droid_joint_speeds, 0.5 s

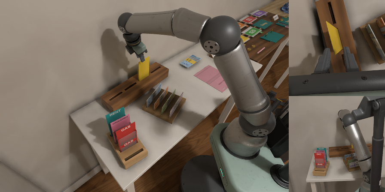R joints 11 31 -32 80 -7 71 -69, 471 -373 226, -21 -32 -92, -55 82 -16, 26. Torso joints 440. Base. Camera 464 368 726, -1 -69 -73, -100 2 -1

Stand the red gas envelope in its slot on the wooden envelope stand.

[-0.52, -0.45, -0.27, 0.56, 0.30, -0.55, 1.50, 0.76, 0.001, 0.000, 0.000, 0.000]
